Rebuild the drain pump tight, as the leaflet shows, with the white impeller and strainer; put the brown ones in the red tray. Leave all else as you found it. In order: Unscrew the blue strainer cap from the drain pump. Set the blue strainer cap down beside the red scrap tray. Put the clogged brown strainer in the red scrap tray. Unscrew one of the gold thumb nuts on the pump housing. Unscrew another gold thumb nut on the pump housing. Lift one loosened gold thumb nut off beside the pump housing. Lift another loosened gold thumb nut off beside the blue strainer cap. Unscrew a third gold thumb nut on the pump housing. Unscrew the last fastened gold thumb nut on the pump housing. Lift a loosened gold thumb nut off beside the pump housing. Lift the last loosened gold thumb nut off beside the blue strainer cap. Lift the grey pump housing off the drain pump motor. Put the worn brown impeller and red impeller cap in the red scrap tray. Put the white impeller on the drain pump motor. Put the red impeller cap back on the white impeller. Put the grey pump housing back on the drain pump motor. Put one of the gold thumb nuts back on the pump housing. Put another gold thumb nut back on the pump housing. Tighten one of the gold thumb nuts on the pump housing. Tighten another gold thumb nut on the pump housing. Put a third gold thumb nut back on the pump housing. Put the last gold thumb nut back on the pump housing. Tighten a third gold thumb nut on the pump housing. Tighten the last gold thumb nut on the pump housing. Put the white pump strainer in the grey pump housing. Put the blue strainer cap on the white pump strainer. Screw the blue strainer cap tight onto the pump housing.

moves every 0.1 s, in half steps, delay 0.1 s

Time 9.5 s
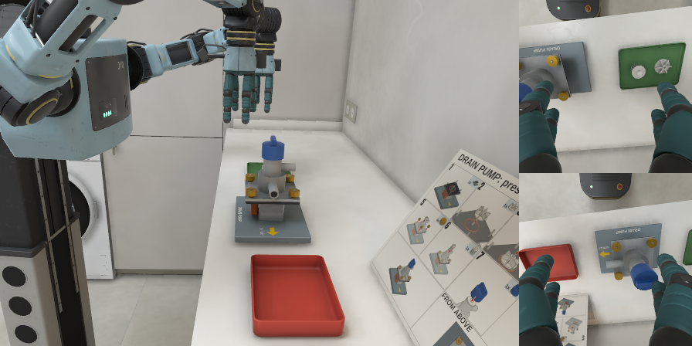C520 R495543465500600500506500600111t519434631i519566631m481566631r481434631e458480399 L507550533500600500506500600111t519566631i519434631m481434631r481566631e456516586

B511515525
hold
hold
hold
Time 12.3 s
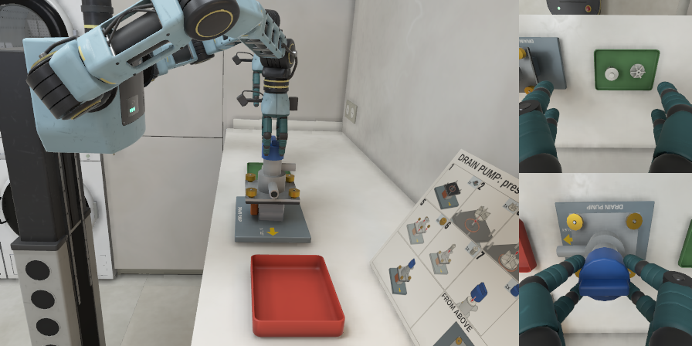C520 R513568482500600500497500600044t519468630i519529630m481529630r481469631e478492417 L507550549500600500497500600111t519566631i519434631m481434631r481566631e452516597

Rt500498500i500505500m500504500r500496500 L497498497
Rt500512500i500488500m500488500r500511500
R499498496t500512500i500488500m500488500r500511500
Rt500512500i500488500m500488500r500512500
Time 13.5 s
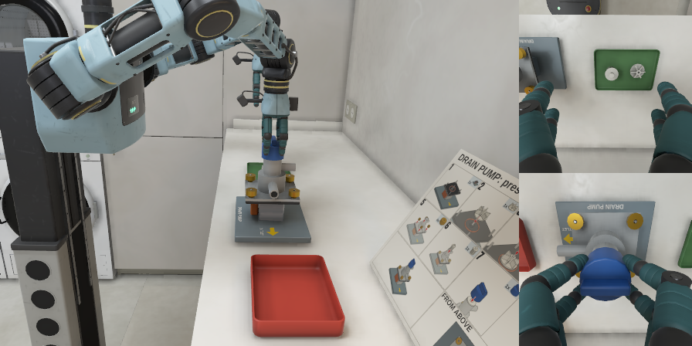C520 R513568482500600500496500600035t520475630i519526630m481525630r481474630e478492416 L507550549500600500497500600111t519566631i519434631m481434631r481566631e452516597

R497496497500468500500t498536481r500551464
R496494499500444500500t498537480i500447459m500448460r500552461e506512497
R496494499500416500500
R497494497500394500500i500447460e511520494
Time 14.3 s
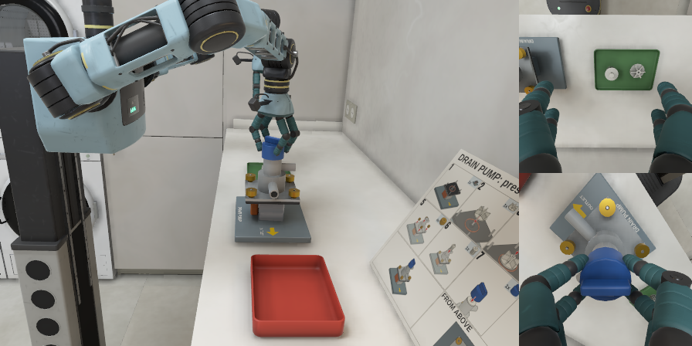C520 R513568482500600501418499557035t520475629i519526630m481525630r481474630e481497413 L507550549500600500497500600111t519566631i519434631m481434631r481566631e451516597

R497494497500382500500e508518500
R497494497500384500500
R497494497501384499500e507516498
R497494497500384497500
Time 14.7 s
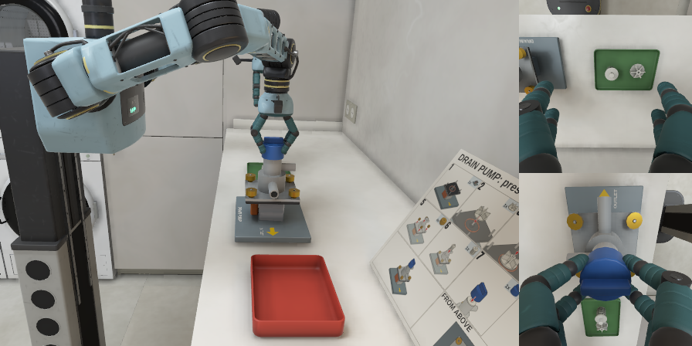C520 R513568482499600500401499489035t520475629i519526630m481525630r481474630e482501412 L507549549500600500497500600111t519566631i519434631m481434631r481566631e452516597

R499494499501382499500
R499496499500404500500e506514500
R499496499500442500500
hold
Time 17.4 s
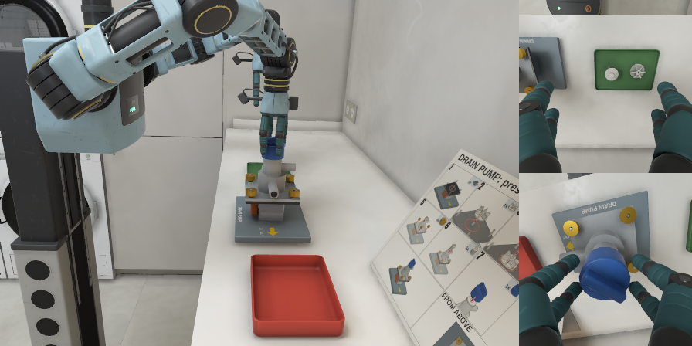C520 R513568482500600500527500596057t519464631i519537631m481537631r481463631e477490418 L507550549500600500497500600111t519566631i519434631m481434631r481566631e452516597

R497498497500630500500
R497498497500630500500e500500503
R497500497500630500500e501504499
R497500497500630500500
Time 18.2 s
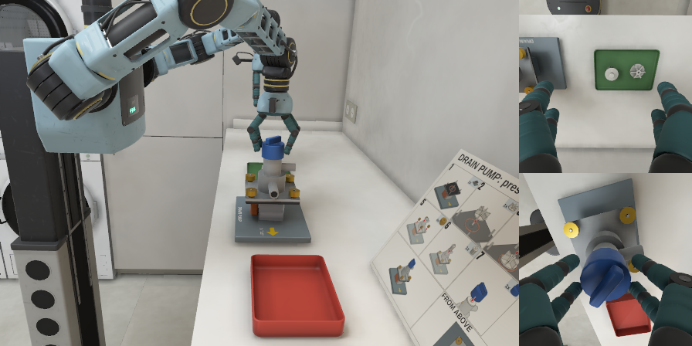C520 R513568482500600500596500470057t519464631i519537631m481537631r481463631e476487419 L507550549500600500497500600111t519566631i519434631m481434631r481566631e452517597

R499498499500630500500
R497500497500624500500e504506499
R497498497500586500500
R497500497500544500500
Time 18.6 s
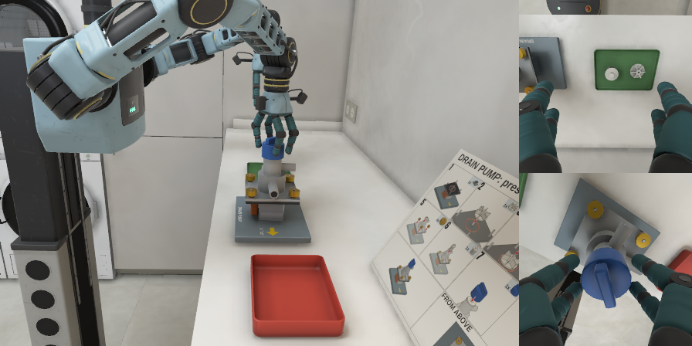C520 R513567482500600500546500411057t519464631i519537631m481537631r481463631e476487419 L507550549500600500497500600111t519566631i519434631m481434631r481566631e452516597

hold
hold
hold
Rt499506500i500494500m500494500r500506500
Rt499505500i500493500m500493500r500507500
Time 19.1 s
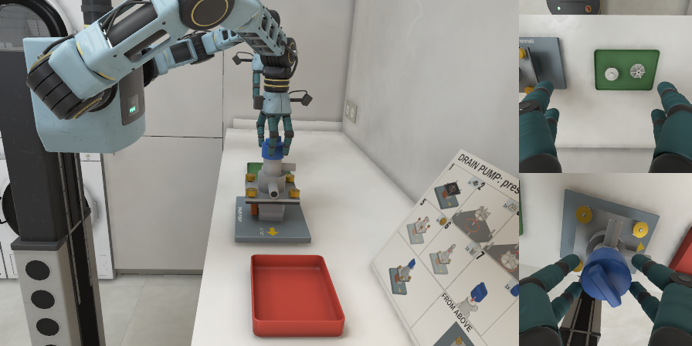C520 R513568482500600500528500404057t519464631i519537631m481537631r481463631e476488419 L507550549500600500498500600111t519566631i519434631m481434631r481566631e452516597

Rt500520496i500470493m500470493r500530493
Rt500505500i500495500m500495500r500505500
R499498499501498499500t500500501i500498500m500498500r500501500
R499498499500488500500t500517496i500473491m500473491r500527491
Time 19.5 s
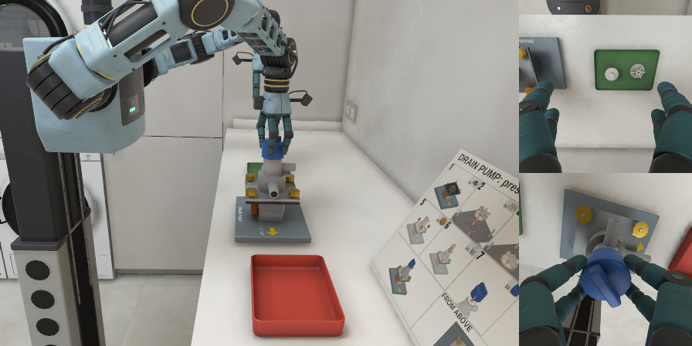C520 R513568482500600500528500404039t519472630i519528630m481528631r481472630e476488419 L507550549500600500497500600111t519566631i519434631m481434631r481566631e452516597

R499498499500452500500t500533485i500452473m500452473r500548473
R499498499500412500500t500540478i500445459m500445459r500555459
R499498499501384499500t499535482i500449465m500449465r500550466
R499496499501372499500t499530486i500453471m500453471r500546472e514528483
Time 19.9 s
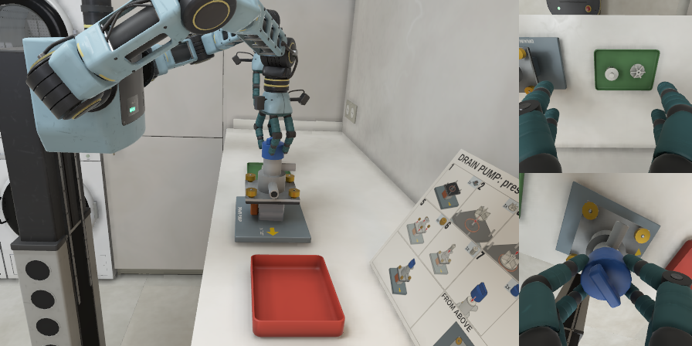C520 R513568482500600500551500414035t520475630i519527631m481527631r481475630e477490418 L507550549500600500498500600111t519566631i519434631m481434631r481566631e452516597

R499496499501370499500t499527489i500456476m500456476r500542476
R499496499500370500500t499525489i500458478m500458478r500540478
R499496499501370501500t499524491i500460480m500460480r500539480e512526487
R499498499501368501500t499523491i500461481m500461481r500538481
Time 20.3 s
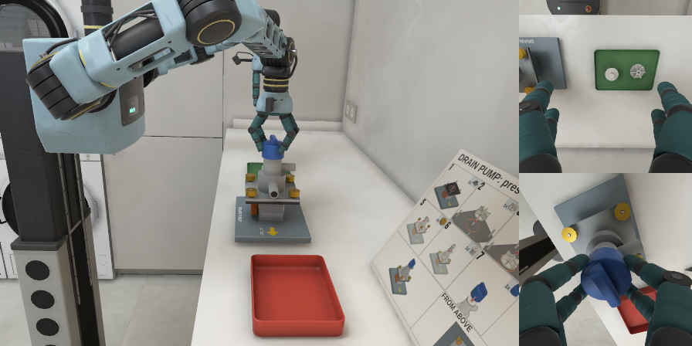C520 R513567482500600500597500476035t520475630i519527631m481527631r481474630e480495415 L507550549500600500498500600111t519566631i519434631m481434631r481566631e452517597

R499498499501368501500
R499498499500370500500i500462482r500537482e510524490
R499498499500370500500m500462482
R499496499500370500500e508522494
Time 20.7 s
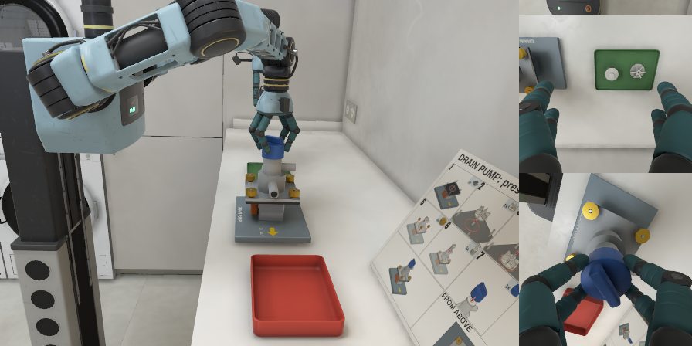C520 R513567481500600500585500553036t520475630i519527631m481527631r481474630e482499413 L507549549500600500497500600111t519566631i519434631m481434631r481566631e452516597

R499498499501368501500
R499498499501368501500e507520496
R497496500500370500500
R497496500500370500500
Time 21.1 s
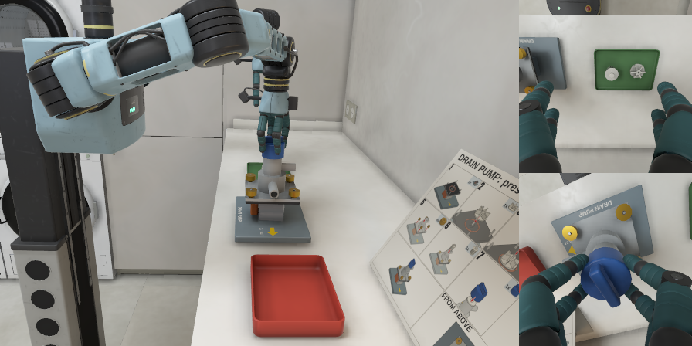C520 R513567481500600500520500598036t520475630i519527631m481527631r481474630e483503411 L507550549500600500497500600111t519566631i519434631m481434631r481566631e452516597

R497498500500370500500e506518500
R497498500500368500500
R497496500500368500500
R497496500500370500500e506518500
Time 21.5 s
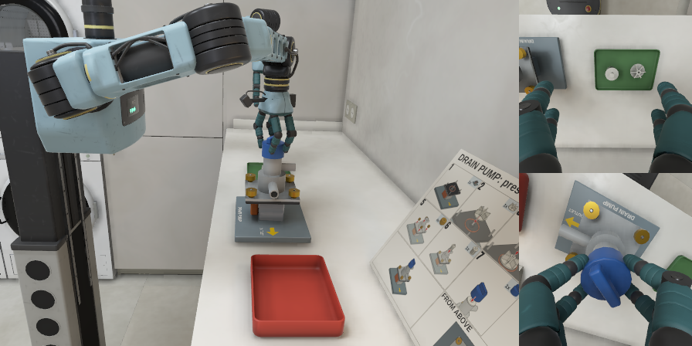C520 R513567481500600500444500583036t520475630i519527631m481527631r481474630e484506410 L507550549500600500498500600111t519566631i519434631m481434631r481566631e452516597

R497498500500370500500
R496498499499370499500e504514501
R496498499499368499500
R496496499500368500500t498523492i501462482m501462482r501537482e503510503
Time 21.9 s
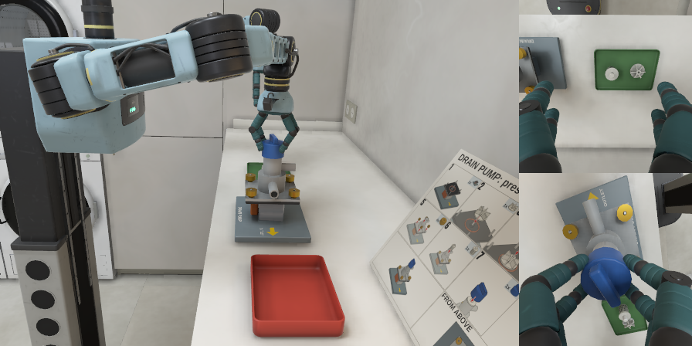C520 R513567482500600500402500518036t520475630i519527631m481527631r481474630e485510410 L507549549500600500497500600111t519566631i519434631m481434631r481566631e451516597

R497498497500368500500i501462482m501462482r501537482
R497498497500376500500i501462482m501462482r501537482
R496498499501414499500i501462482m501462482r501537482
Ri501462482m501462482r501537482
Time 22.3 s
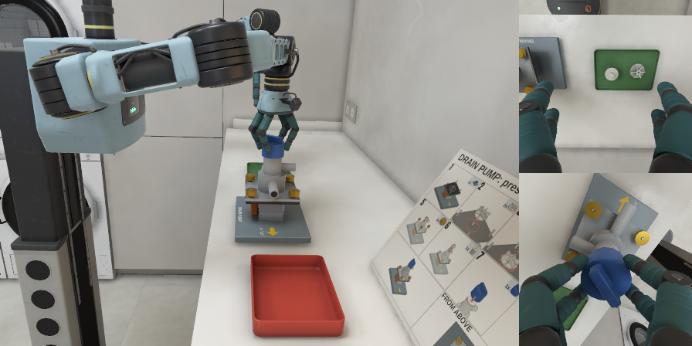C520 R513567482499600500419500442036t519474630i519527631m481527631r481474630e486512410 L507550549500600500497500600111t519566631i519434631m481434631r481566631e451516597

R497498497500486500500i501462482m501462482r501537482
Ri501462482m501462482r501537482
Ri501462482m501462482r501537482
Ri502462482m502462482r502537482
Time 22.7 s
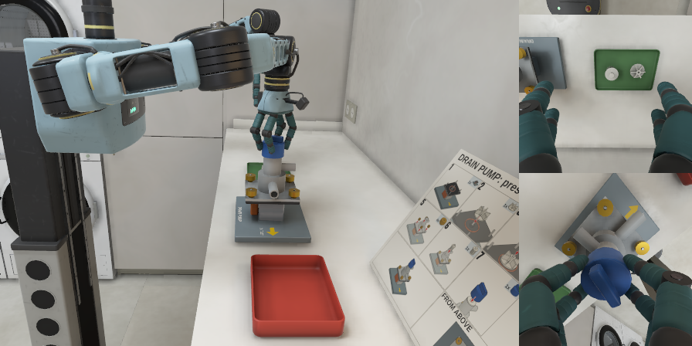C520 R513567482499600500431500427036t519474630i519527631m481527631r481474630e486513410 L507550549500600500497500600111t519566631i519434631m481434631r481566631e451516597

Rt499518494i501470488m501470488r501529488
Rt500506499i500489498m500489498r500510498
R497498497501502499500t500499500i500501500m500501500r500499500
R497498497501506499500t500497500i500503500m500503500r500497500
R497498497500514500500t500496500i500505500m500505500r500496500e499490504
R499498499500550500500t500491500i500508500m500508500r500491500
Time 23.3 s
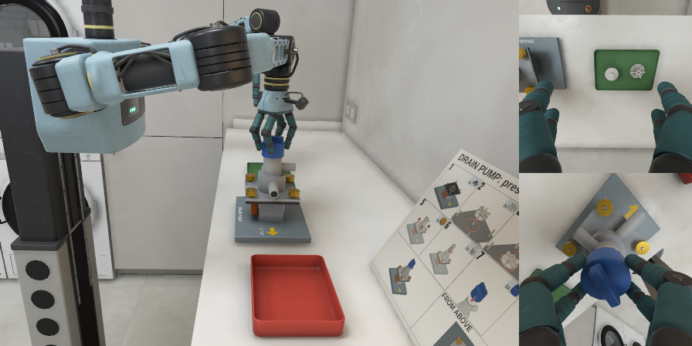C520 R513567482500600501430500429042t519471630i519530631m481530631r481471631e486513409 L507550549500600500497500600111t519566631i519434631m481434631r481566631e452516597

R499500499500590500500t499491501i500509500m500508500r500491500
R497500497500618500500t499495501i500505500m500505500r500494500
R497498497500626500500m500502500r500498500e497486503
R497498497500630500500
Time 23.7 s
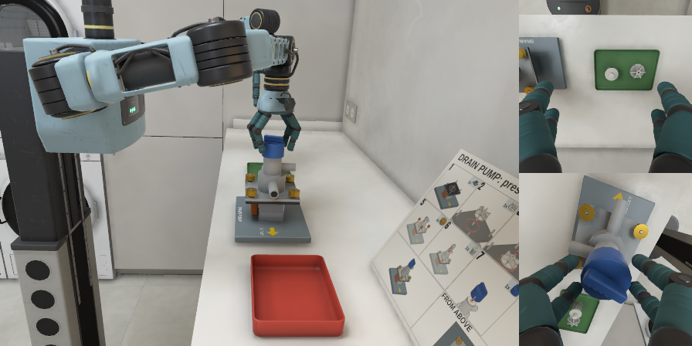C520 R513567482500600500403500475058t518463631i519537631m481537631r481463631e485511410 L507550549500600500497500600111t519566631i519434631m481434631r481566631e452516597

R497498497500630500500i500499500e497484506
R496500499500630500500
R499500499500630500500e496482507
R497500497500630500500
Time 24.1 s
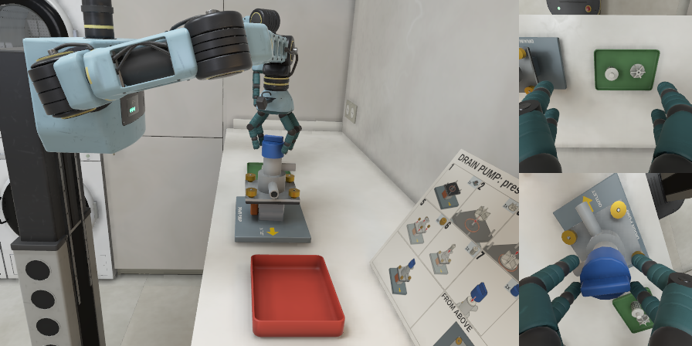C520 R513567482500600500414500552057t518463631i519537631m481537631r481463631e485508410 L507550549500600500498500600111t519566631i519434631m481434631r481566631e452516597

R497498497500630500500
R497498497501630501500e496484504
R497498497501630501500
R499498496500630500500e495480509
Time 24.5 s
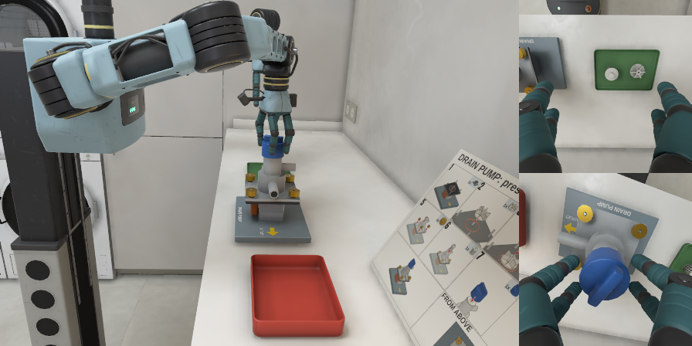C520 R513567482500600500477500597057t518463631i519536631m481537631r481463631e484505411 L507549549500600500497500600111t519566631i519434631m481434631r481566631e452516597

R497498497500630500500
R499498499500630500500e492478509
R499500499500630500500
R497498497500630500500
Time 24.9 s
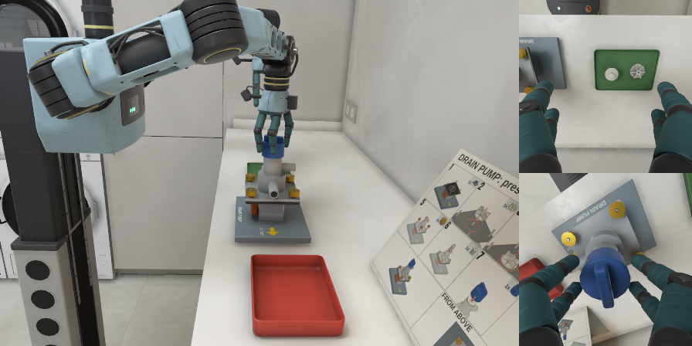C520 R513567482500600500554500584057t518463631i519536631m481537631r481463631e483502412 L507550549500600500497500600111t519566631i519434631m481434631r481566631e452516597

R497498497500630500500e492478509
R497498497501630499500
R497498497501630499500
R497500497500630500500e489476512
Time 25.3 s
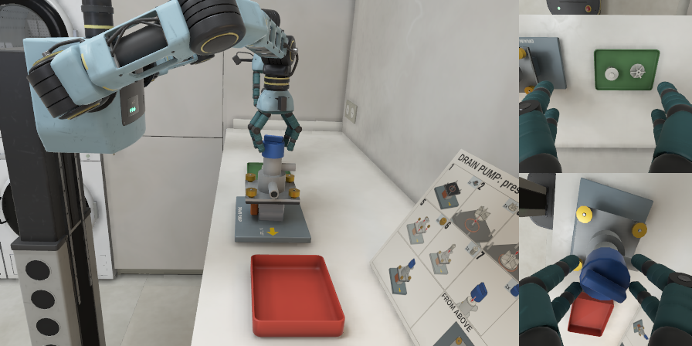C520 R513567482500600500598500520057t518463631i519536631m481537631r481463631e481498413 L507549549500600500497500600111t519566631i519434631m481434631r481566631e452516597

R497500497500630500500
R499498499500630500500
R499498499500630500500e486474517
R497498497500630500500
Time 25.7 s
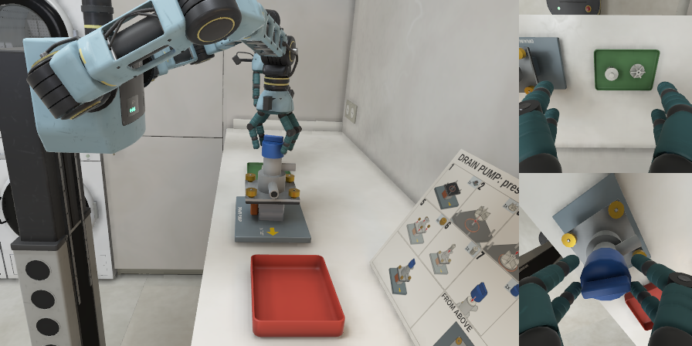C520 R513567482500600500583500444057t518463631i519536631m481537631r481463631e479493415 L507550549500600500497500600111t519566631i519434631m481434631r481566631e452516597

R497498497500624500500
R497498497500586500500
R497498497501544499500
hold
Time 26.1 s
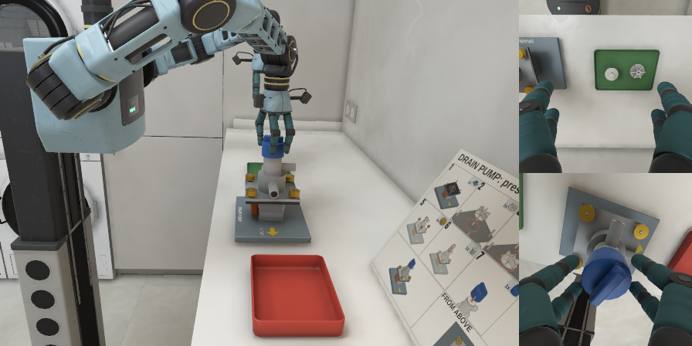C520 R513566482500600500531500405057t518463631i519536631m481537631r481463631e477489418 L507550549500600500497500600111t519566631i519434631m481434631r481566631e452516597

hold
hold
Rt500506500i500494500m500494500r500506500
Rt500504500i500493500m500493500r500507500
Rt500520495i500470492m500470492r500530492
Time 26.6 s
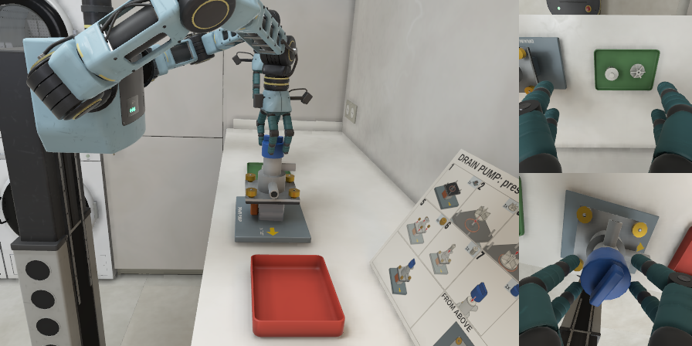C520 R513567482500600500528500404055t518465631i519536631m481536631r481464631e477489417 L507550549500600500498500600111t519566631i519434631m481434631r481566631e452516597

Rt500505500i500495500m500495500r500505500
R499500499500498500500i500498500m500498500r500502500
R499498499500488500500t500518495i500472490m500472490r500529490
R499500499500452500500t500535484i500450471m500450471r500550471e506508500
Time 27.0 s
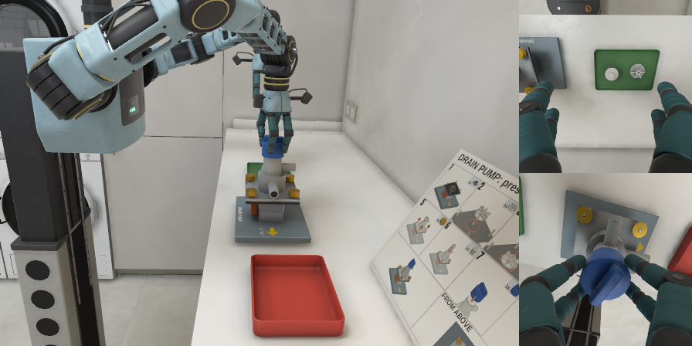C520 R513566482500600500529500404042t518471631i519529631m481529631r481471631e477489417 L507549549500600500498500600111t519566631i519434631m481434631r481566631e452516597

R497500497500412500500t500541476i500444456m500443456r500556457
R497498497500384500500t500536481i500447462m500447462r500552463
R497498497500372500500t499532484i500451468m500450468r500549468e515528487
R497498497501370499500t498529487i500454472m500453472r500546472
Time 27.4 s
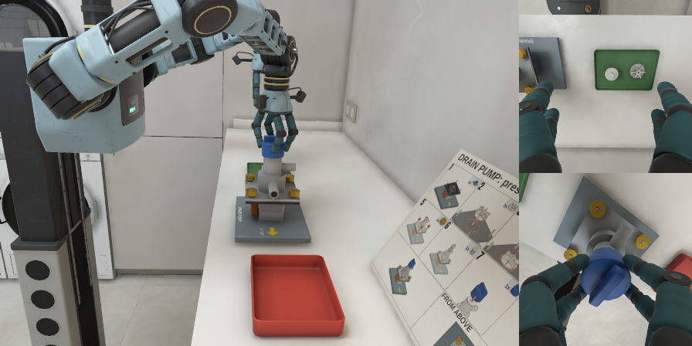C520 R513567482500600500567500425034t520476629i519526630m481527631r481474630e478491416 L507550549500600500497500600111t519566631i519434631m481434631r481566631e452516597

R499498499501370499500t498527489i500456475m500456475r500544475
R499498499501370501500t498525490i500457477m500457477r500543477e514528488
R499498499501370501500i500458478m500458478r500542478
R499498499501368501500t498524491i500459479r500541479e510524493
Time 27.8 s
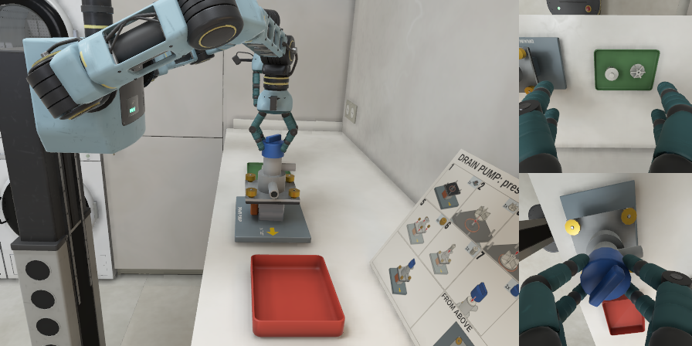C520 R513566482500600500600500496035t520475629i519526630m481527631r481474630e481496414 L507549549500600500497500600111t519566631i519434631m481434631r481566631e452516597

R499498499500368500500m501459479
R499498499500370500500
R499498499500370500500i501460480m501460480r501540480e508522494
R499498499501370501500t498524491i501460480m501460480r501540480
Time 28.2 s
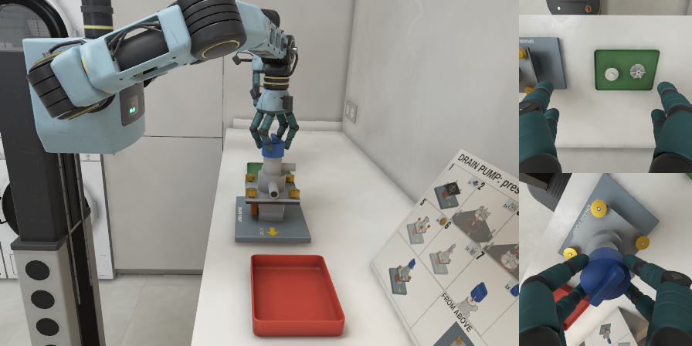C520 R513566482500600500572500569035t520475630i519526630m481527631r481473630e482500412 L507550549500600500498500600111t519566631i519434631m481434631r481566631e452517597

R499498499501370501500i501460480m501460480r501540480e507518496
R499498499500370500500i501460480m501460480r501540480
R499498499500368500500
R499498499500368500500e506520497
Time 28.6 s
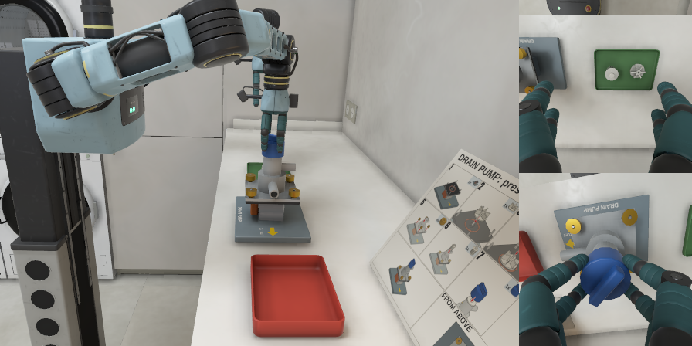C520 R513566482500600500501500600035t520475630i519526630m481527631r481473630e483504411 L507549549500600500498500600111t519566631i519434631m481434631r481566631e452516597

R499498499500368500500
R499498499500370500500i501460480m501460480r501540480e504514499
R499498499500370500500i501460480m501460480r501540480
R499498499500370500500i501460480m501460480r501540480
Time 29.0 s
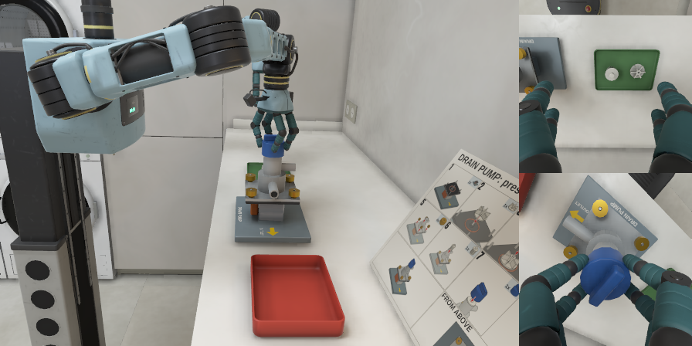C520 R513566481500600500428500570035t520475630i519526630m481527631r481473630e484507410 L507549549500600500497500600111t519566631i519434631m481434631r481566631e452516597

R499498499500370500500t498523491i501460480m501460480r501540480e504514501
R499498499500370500500i501460480m501460480r501540480
R497498500500368500500i501460480m501460480r501540480
R497494500500368500500i502460480m502460480r502540480e503510503
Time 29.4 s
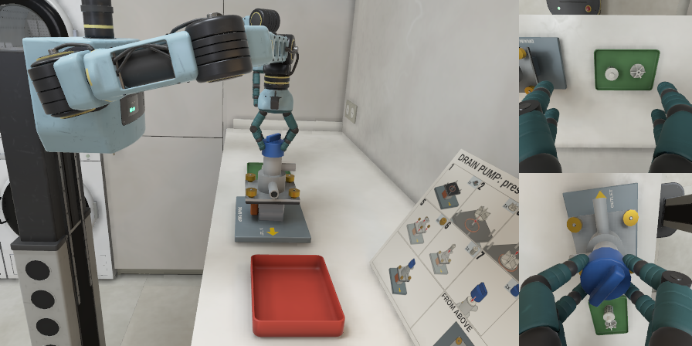C520 R513566481500600500400500498035t520475630i519526630m481527631r481473630e485510410 L507549549500600500497500600111t519566631i519434631m481434631r481566631e452516597

R497492500500376500500i502460480m502460480r502540480
R497492500501414499500i502460480m502460480r502540480
R497492500501456499500i502460480m502460480r502540480
Ri502460480m502460480r502540480
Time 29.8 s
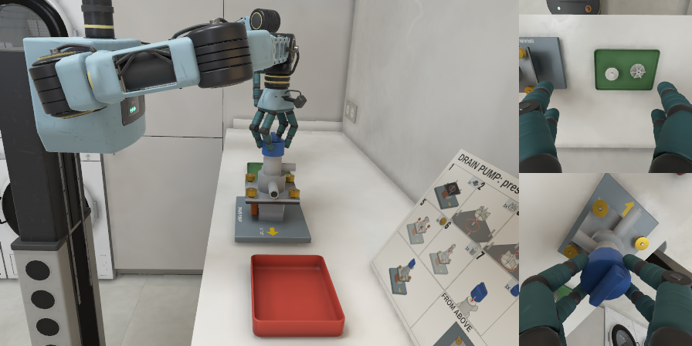C520 R513565482500600500427500432035t520475630i519526630m481527631r481473630e486512410 L507550549500600500497500600111t519566631i519434631m481434631r481566631e451516597

R497498497i502460480m502460480r502540480
Rt498523492i502460480m502460480r502540480
R499496496i502460480m502460480r502540480
R497486494500502500500i502460480m502460480r502540480
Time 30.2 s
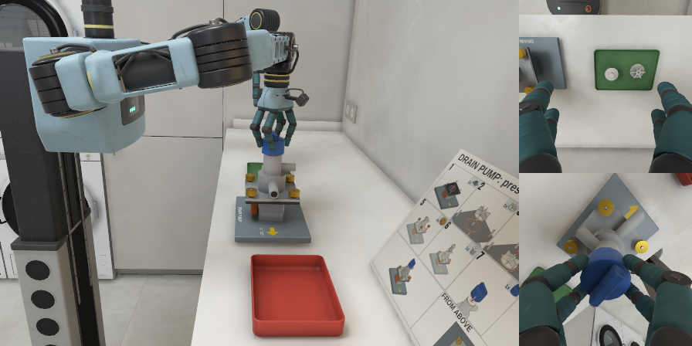C520 R513565482500600500431500427035t520475630i519526630m481527631r481473630e486512410 L507550549500600500497500600111t519566631i519434631m481434631r481566631e451516597

R497474489500504500500i502460480m502460480r502540480
R495466468500512500500i502460480m502460480r502540480
R498468442500520500500i502460480m502460480r502540480
R498494415500530500500i502460480m502460480r502540480e480496431
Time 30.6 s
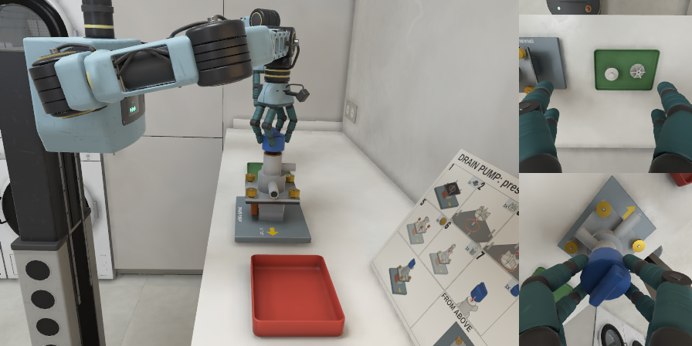C520 R513561480500600500429500429035t519475630i519526630m481527631r481473630e485511408 L507550549500600500497500600111t519566631i519434631m481434631r481566631e451516597

R500526397500536500500i502460480m502460480r502540480e474508417
R498562390499538501500i502460480m502460480r502540480e470524410
R499584391499538501500i502460480m502460480r502540480e469536414
R500602402499534501500i502460480m502460480r502540480e470544427
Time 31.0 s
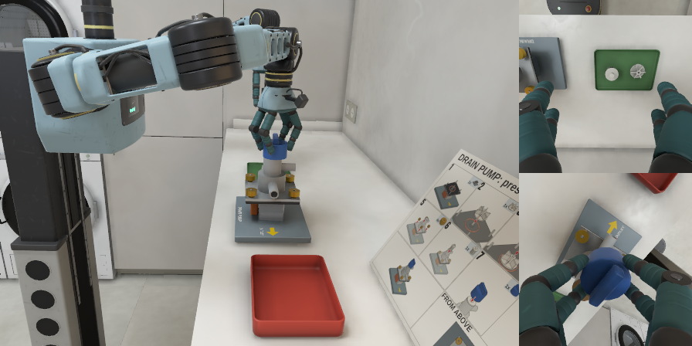C520 R514564464500600501417501445035t519475630i519526630m481527631r481473630e481511394 L507550549500600500498500600111t519566631i519434631m481434631r481566631e452516597

R498612415499532499500i502460480m502460480r502540480e473548441
R497624431499526499500i502460480m502460480r502540480e478552454
R496630443500520500500i503460480m503460480r503540480e484554468
R496630455500516500500i503460480m503460480r503540480e491550483
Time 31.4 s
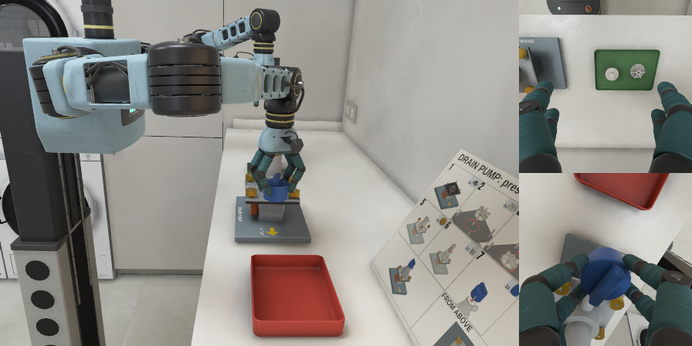C520 R514587447500600500407500464035t519475630i519526630m481527631r481473630e475522380 L507549549500600500497500600111t519566631i519434631m481434631r481566631e451516597

R498622462500512500500i503460480m503460480r503540480
R498602473499508499500i503460480m503460480r503540480
R497576483499506499500i503460480m503460480r503540480
R497548492i503460480m503460480r503540480
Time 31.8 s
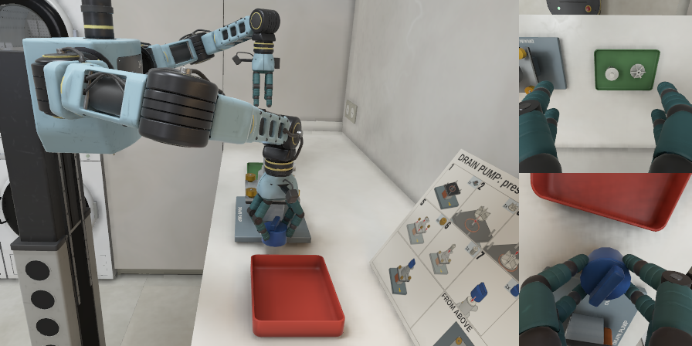C520 R514606441499600500405500470035t519475630i519526630m481527631r481473630e474528379 L507550549500600500497500600111t519566631i519434631m481434631r481566631e452516597

R497526497i503460480m503460480r503540480
Ri503460480m503460480r503540480
Ri503460480m503460480r503540480
Ri503460480m503460480r503540480
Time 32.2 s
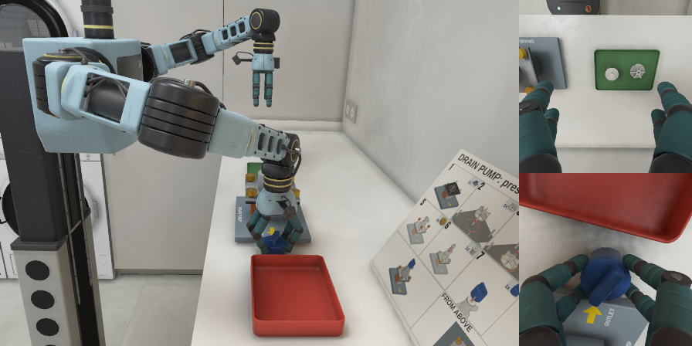C520 R514612440500600500404500472035t519474630i519526630m481527631r481473630e474531380 L507549549500600500498500600111t519566631i519434631m481434631r481566631e452516597

Ri503460480m503460480r503540479
Ri503460480m503460479r503540479
R499500499i503460480m503460479r503540479
Ri503460479m503460479r503540479
Ri503460479m503460479r503540479
Ri503460479m503460479r503540479
Ri503460479m503460479r503540479
Ri503460479m503460479r503540479
Ri503460479m503460479r503540479
Ri503460479m503460479r503540479
Rt499522493i502462481m502461481r502539481
Rt499511498i502480494m502480494r502520494
Rt500499500i500501500m500501500r500499500
Rt500498500i500502500m500503500r500498500
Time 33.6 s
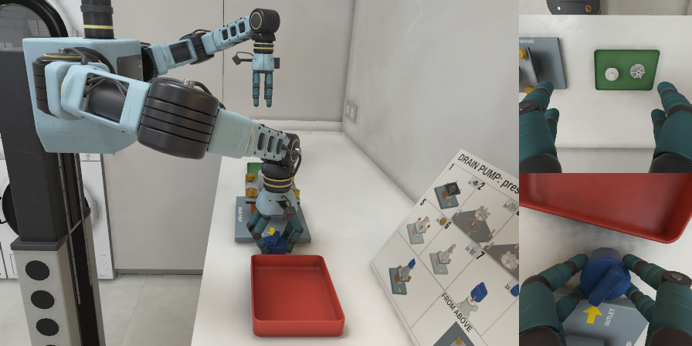C520 R514612440500600500404500472037t520474630i519527631m481527631r481472631e474531379 L507549549500600500497500600111t519566631i519434631m481434631r481566631e452516597

R499500499t500496500i500504500m500504500r500497500
Rt499490500i500509500m500509500r500491500
Rt499489500i500511500m500510500r500490500
Rt499493500i500508500m500507500r500493500
